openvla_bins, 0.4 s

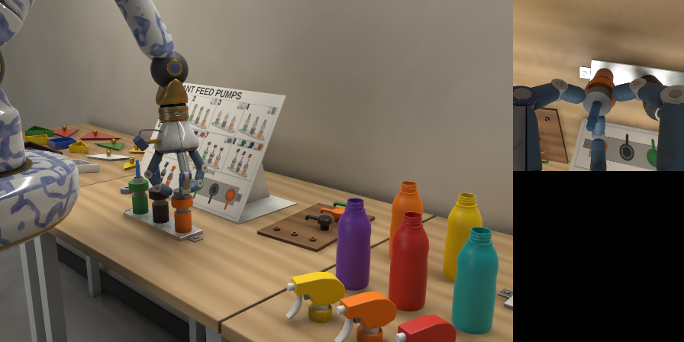R -152 48 1131, 8 99 12, -33 -9 94, 36, tips 0 -25 130, 23 13 133, -22 13 133. Base. Camera 435, -1 -96 -27

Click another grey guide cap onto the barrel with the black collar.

127 112 125 128 128 128 79 128 127 129 128 128 128 128 128 128 128 128 128
